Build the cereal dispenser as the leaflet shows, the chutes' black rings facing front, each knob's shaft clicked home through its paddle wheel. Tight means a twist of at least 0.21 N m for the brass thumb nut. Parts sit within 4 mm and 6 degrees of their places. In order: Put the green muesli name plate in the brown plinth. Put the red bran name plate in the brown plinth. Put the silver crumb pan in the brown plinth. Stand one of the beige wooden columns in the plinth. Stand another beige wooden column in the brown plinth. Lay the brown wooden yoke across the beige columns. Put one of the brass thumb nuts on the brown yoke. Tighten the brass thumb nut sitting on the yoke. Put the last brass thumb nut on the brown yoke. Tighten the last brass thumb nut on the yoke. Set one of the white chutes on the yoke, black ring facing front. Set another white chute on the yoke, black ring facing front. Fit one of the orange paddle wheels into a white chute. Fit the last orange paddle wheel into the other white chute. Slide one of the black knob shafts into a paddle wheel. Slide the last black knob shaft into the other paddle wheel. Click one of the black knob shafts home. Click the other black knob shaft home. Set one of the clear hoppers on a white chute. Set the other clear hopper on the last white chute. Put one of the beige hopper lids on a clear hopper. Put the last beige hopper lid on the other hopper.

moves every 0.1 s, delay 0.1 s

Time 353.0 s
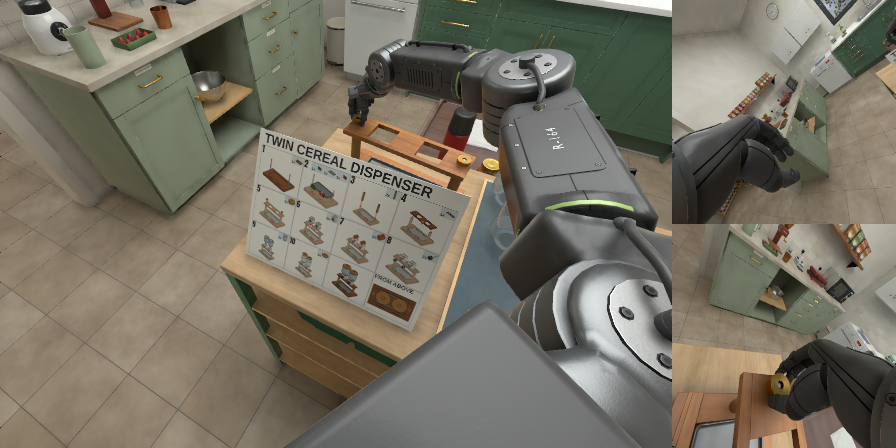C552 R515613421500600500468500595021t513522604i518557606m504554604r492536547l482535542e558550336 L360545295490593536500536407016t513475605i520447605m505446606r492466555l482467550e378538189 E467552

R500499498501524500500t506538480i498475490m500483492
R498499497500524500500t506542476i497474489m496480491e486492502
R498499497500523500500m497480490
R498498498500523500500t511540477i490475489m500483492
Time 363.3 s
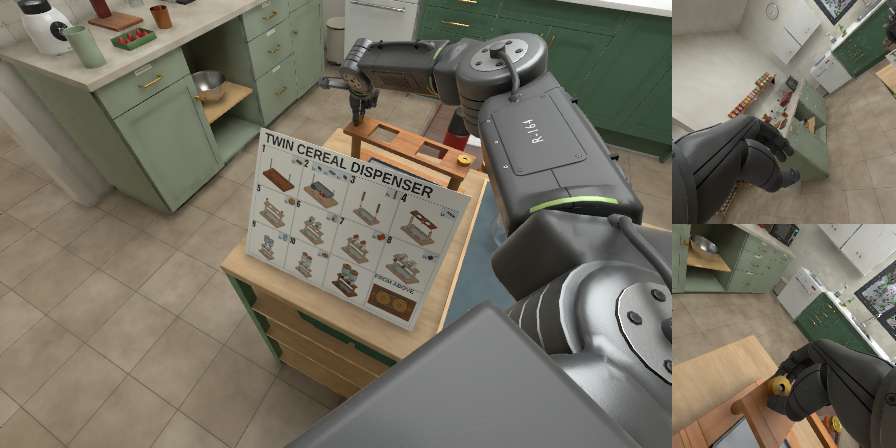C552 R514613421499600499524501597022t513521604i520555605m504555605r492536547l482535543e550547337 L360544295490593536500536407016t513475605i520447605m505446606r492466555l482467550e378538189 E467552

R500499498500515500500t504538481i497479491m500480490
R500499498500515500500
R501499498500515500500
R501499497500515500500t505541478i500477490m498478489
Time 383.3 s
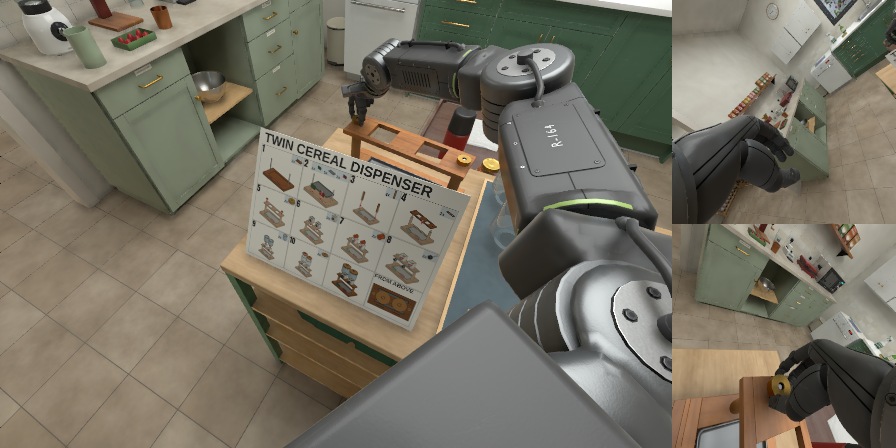C552 R515613421500600500478500598020t511522604i520556605m501553604r491535547l482535543e557549336 L360544295490593536500536407016t513475605i520447605m505446606r492466555l482467550e378538190 E467552

R501499499500524500500
R501499499500523500500
R501499499500523500500m503481490r500501499
R501499499500523500500
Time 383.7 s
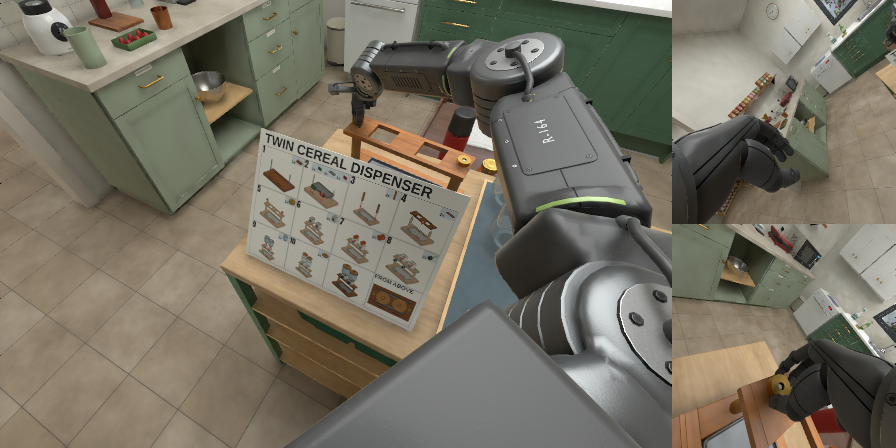C552 R515613421500600500504500600020t511522604i520556605m501553604r491535547l482535543e553547337 L360545295490593536500536407016t513475605i520447605m505446606r492466555l482467550e378539189 E467552

R501499499500523500500
R500499499500523500500
R500499499500523500500
R500499499500523500500
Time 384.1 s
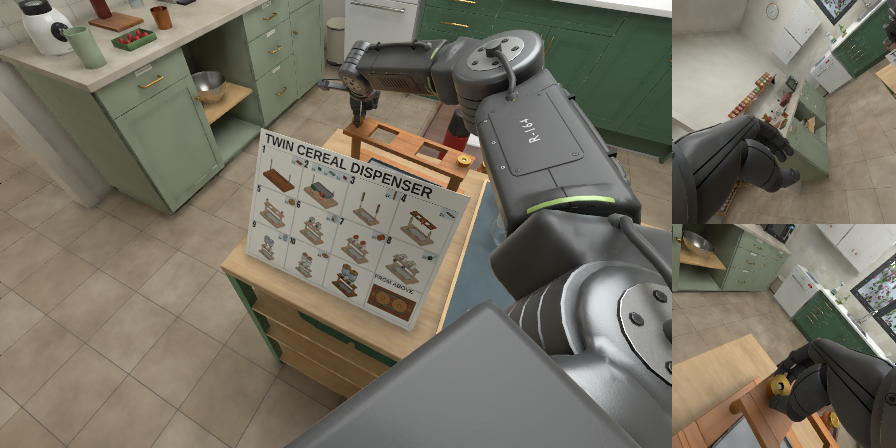C552 R515613421500600500529500596020t510522604i520555605m503554604r492536547l482535543e548548337 L360545295490593536500536407016t513475605i520447605m505446606r492466555l482467550e378539189 E467552

R500499499500523500500
R501499498500523500500
R501499498500523500500
R501499499500523500500
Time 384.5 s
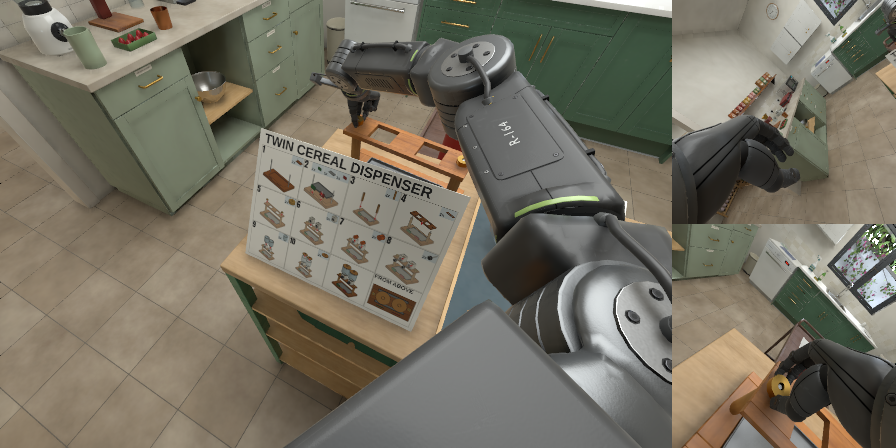C552 R515613421500600500552500585020t509522604i520555605m503554604r492536547l482535543e540550338 L360545295490593536500536407016t513475605i520447605m505446606r492466555l482467550e378538189 E467552

R501499499500519500500
R501499498500513500500
R501499498
hold
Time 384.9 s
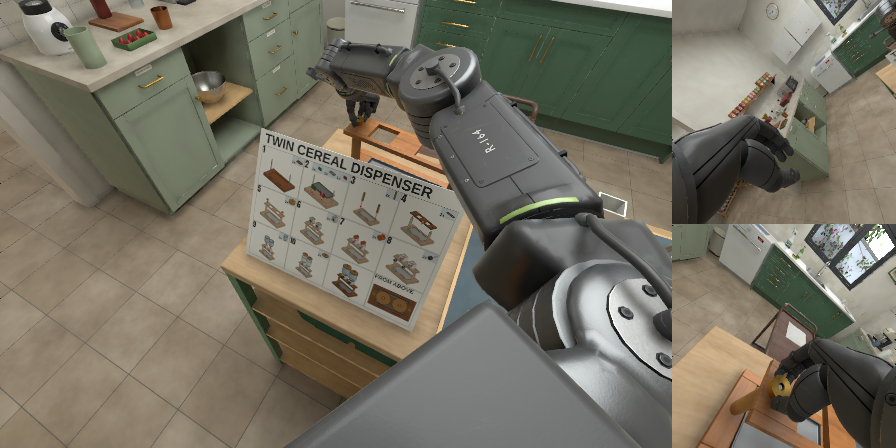C552 R515613422500600500568500574020t508522604i520555605m503555605r492536547l482535543e533553337 L360545295490593536500536407016t513475605i520447605m505446606r492466555l482467550e378538189 E467552

hold
Rt510541478i496474488m501480490
hold
Rt505523492i497486495m502489495
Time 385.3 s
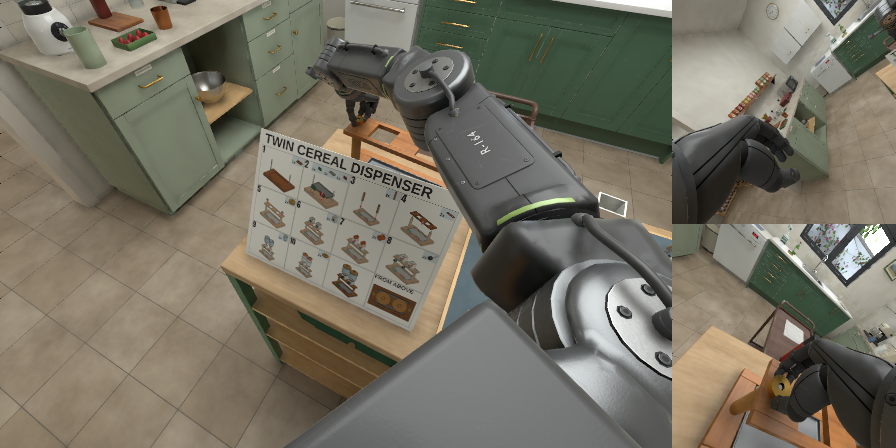C552 R515613421500600500569499573020t509522604i521555605m502554604r492536547l482535543e533553337 L360545295490593536500536407016t513475605i520447605m505446606r492466555l482467550e378539189 E467552

Rt499500500i499500500m502500500
Rt499499500i499501500m501501500
Rt499499500i499502500m500502500
Rt499499499i499502500m500502500
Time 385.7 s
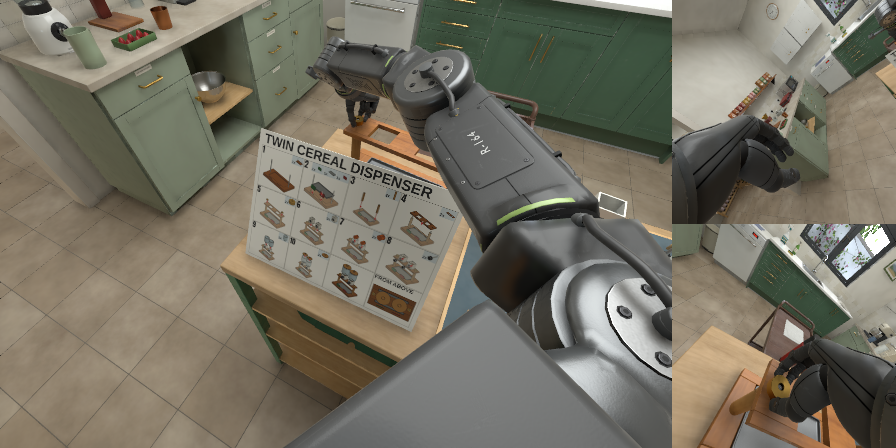C552 R515613422500600500569500573025t509519604i521557606m503556605r492536547l482535543e533553337 L360545295490593536500536407016t513475605i520447605m505446606r492466555l482467550e378539189 E467552

Rt500499499i500502500m500502500
R501499498t502493500i500508500m501509500r500499503l500500501
Rt503493501i500508500m502510500l500498504
Rt503495501i500505500m502506500r500499506
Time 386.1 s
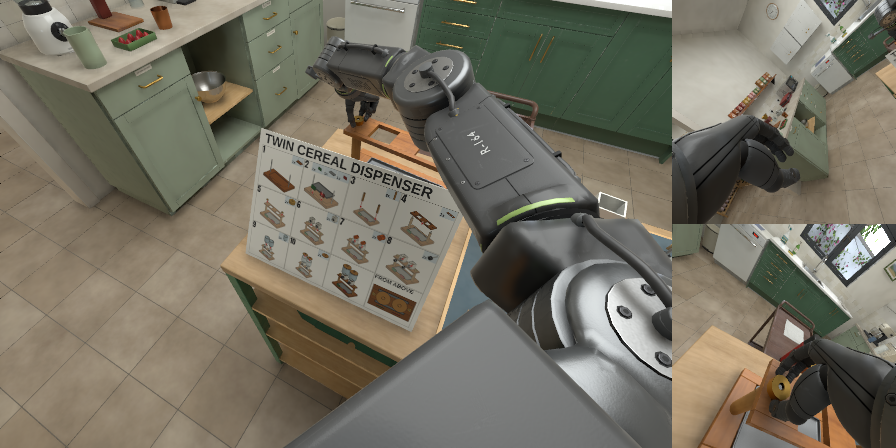C552 R515613422500600500569500573035t509515604i520563606m503563605r492535548l482535544e533553337 L360545295490593536500536407016t513475605i520447605m505446606r492466555l482467550e378539189 E467552

Rt502499500m501501500l500499502
Rl501500501
Rt501501500r500500502l501500501
hold
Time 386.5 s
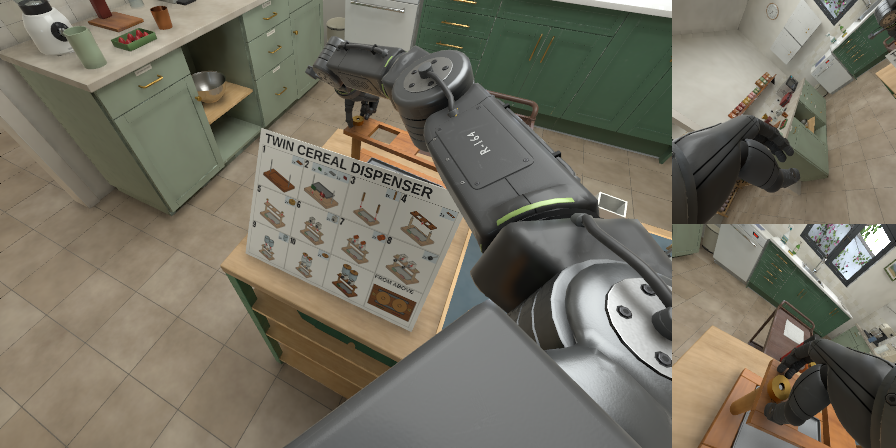C552 R515613422500600500569500573040t512513604i520566606m505566605r492534555l482533548e533553337 L360545295490593536500536407016t513475605i520447605m505446606r492466555l482467550e378539189 E467552

Rl500500501
Rr500500501l500500501
Rl500500502
Rr500499501
R502495498
R502487497
R502484497
hold
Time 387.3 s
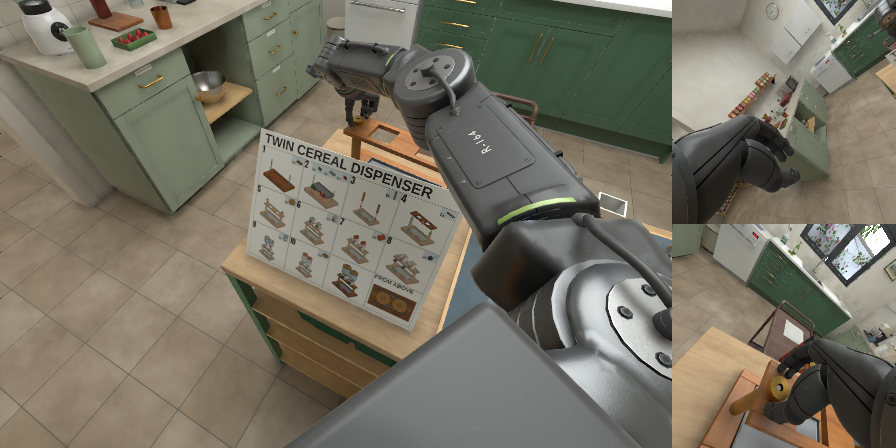C552 R515611421500600500569500573040t512513604i520566606m505566605r492533556l482533550e534551337 L360545295490593536500536407016t513475605i520447605m505446606r492466555l482467550e378539189 E467552

R502493498499490500500
R501497499499473500500
R501498499500457500500
R502499498500448501500
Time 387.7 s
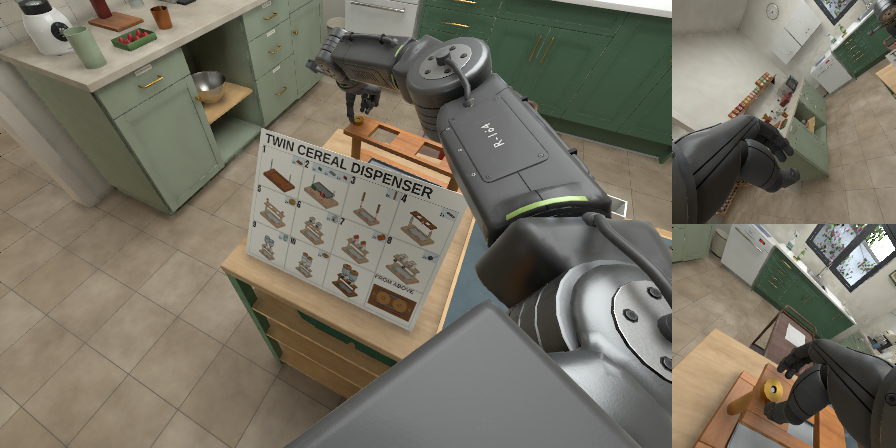C552 R515609421501600499557500582040t512513604i520566606m505566605r492533556l482533550e543548338 L361545295490593536500536407016t513475605i520447605m505446606r492466555l482467550e378539189 E467552

R502499497500444501500
R502499497500442501500
R500498498501442501500
R501498499501442501500
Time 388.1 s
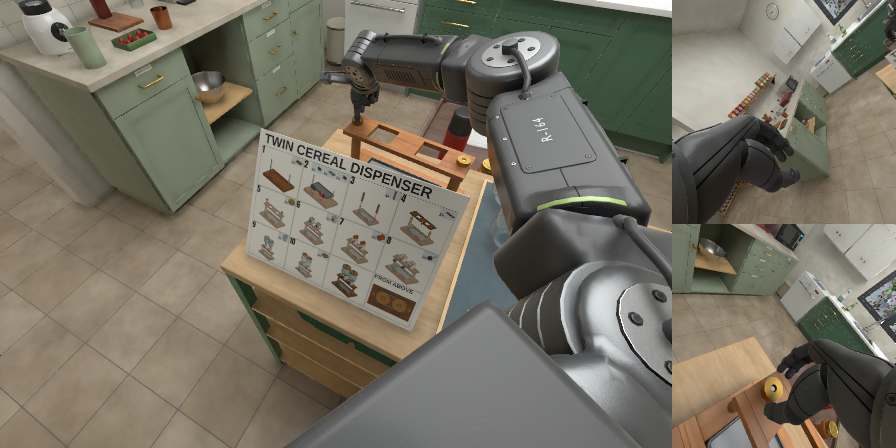C552 R515609421501600498499502600040t512513604i520566606m505566605r492533556l482533550e557548336 L360545295490593536500536407016t513475605i520447605m505446606r492466555l482467550e378539189 E467552

R501498500501442501500
R502498501501442501500
R501499500502451502500
R500501499502467502500
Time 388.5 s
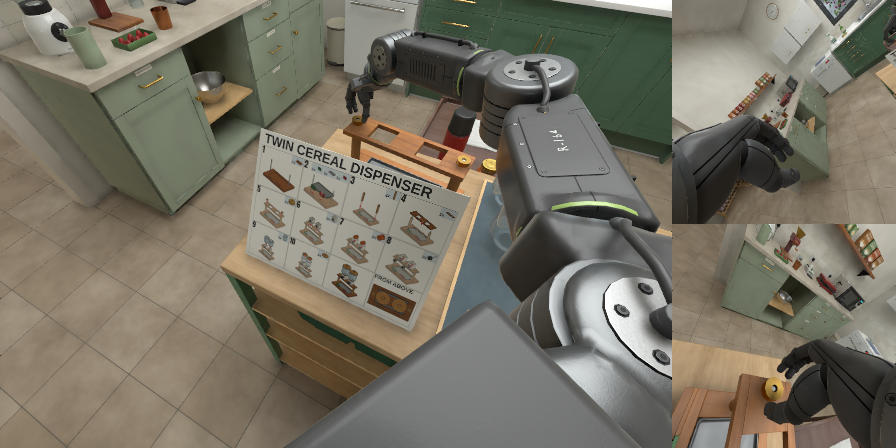C552 R515609421502600498441502580040t512513604i520566606m505566605r492533556l482533550e556555336 L360545295490593536500536407016t513475605i520447605m505446606r492466555l482467550e378538189 E467552

R500504498
R501506497
R501508497
R501511498
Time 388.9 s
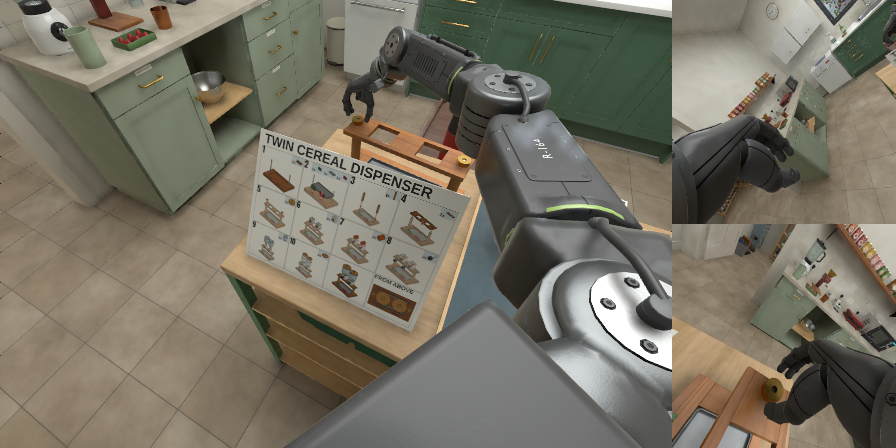C552 R515610421500600500425500566040t512513604i520566606m505566605r492533556l482533550e554558336 L360545295490593536500536407016t513475605i520447605m505446606r492466555l482467550e378539189 E467552

R501510498
hold
hold
hold
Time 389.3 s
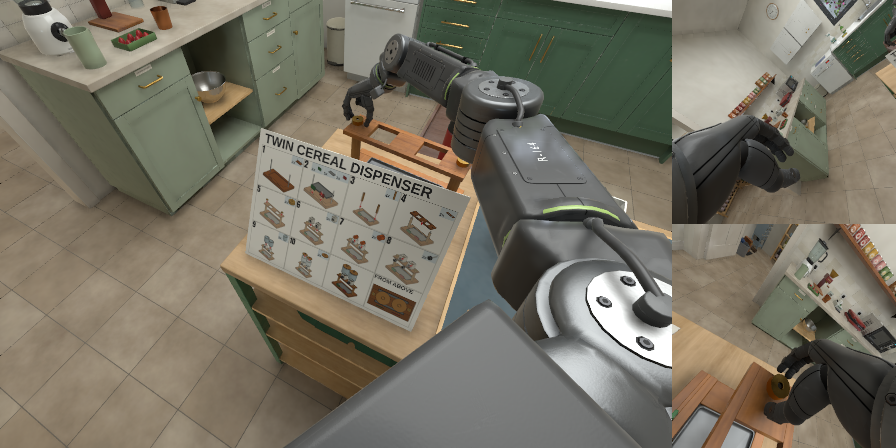C552 R515613421500600500425500566040t512513604i520566606m505566605r492533556l482533550e552559336 L360545295490593536500536407016t513475605i520447605m505446606r492466555l482467550e378539189 E467552

R501500498
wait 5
R500499498
hold
hold
R500499498t500503500i500496499m500498500
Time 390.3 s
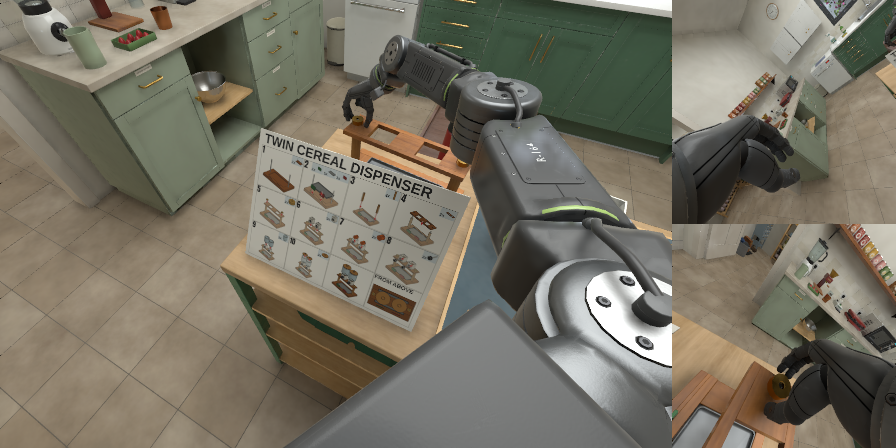C552 R515614421500600500425500566040t512513604i520565606m505566605r492533556l482533550e552559336 L360545295490593536500536407016t513475605i520447605m505446606r492466555l482467550e378539189 E467552

Rt500505500i500494499m500495500
Ri500495500
Rt500504500i500496500m501496500
Rt500503500i500496500m501496500
Rt500503500i500496500m500496500
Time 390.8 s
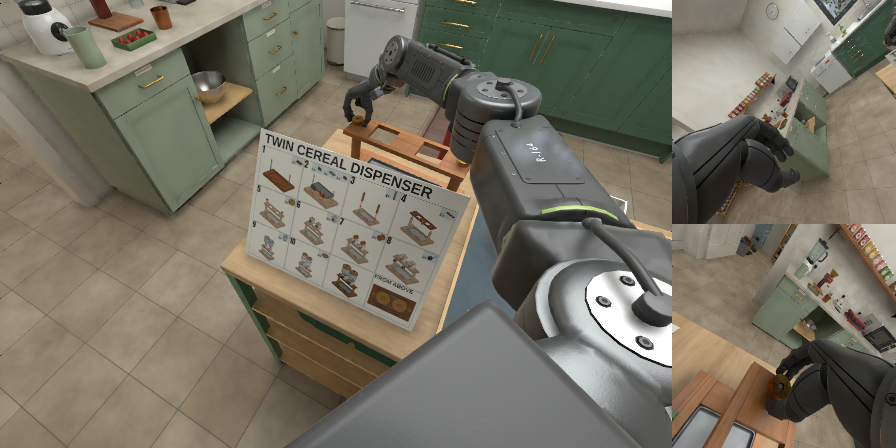C552 R515614421500600500425500566029t513518604i520559605m505560605r492533556l482533550e552559336 L360545295490593536500536407016t513475605i520447605m505446606r492466555l482467550e378539189 E467552

Rt500504500i500501500m500495500
Rt500501500i499500500m499500500
Rt502517496i499491498m500493498r500500499l500500499
Rt503530489i498484496m499486494r500500497l500500498
Rt503527490i498486496l501500498
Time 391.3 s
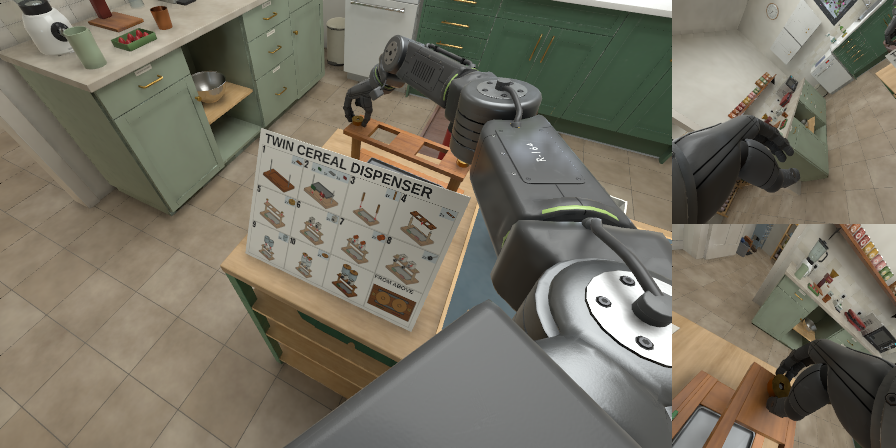C552 R515614421500600500425500566024t513521604i520557605m505557605r492533555l482533549e552559336 L360545295490593536500536407016t513475605i520447605m505446606r492466555l482467550e378539189 E467552

Rt503530488i498485495m500486494r500500497l501501498
Rm500486494l501501498
Rr500500498l500500498
Rr500500498l500500498
hold
Rr500500498l500500498
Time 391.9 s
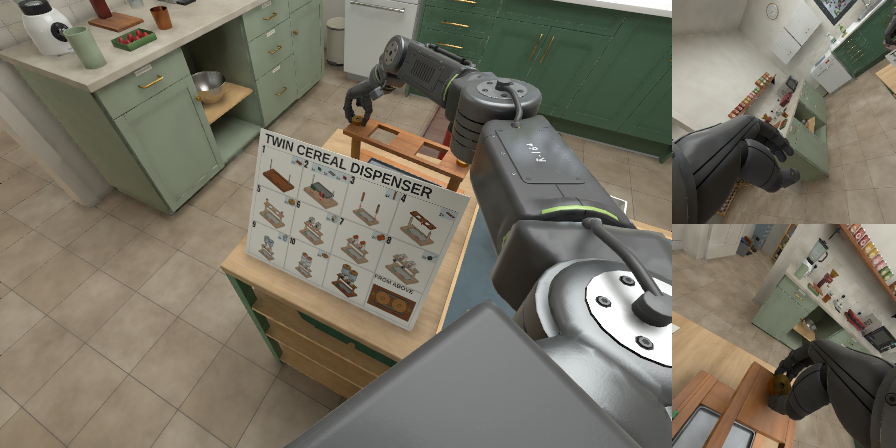C552 R515614421500600500425500566022t512522604i521556605m505557605r492533550l482534545e552559336 L360545295490593536500536407016t513475605i520447605m505446606r492466555l482467550e378539189 E467552

R500498498500501500500
R500498498500507500500
R500498498500514500500r500501499l500501499e513491498
R500499498500519500500t505532485i497484494m500485493
R500499498500521501500t505531487m500486494
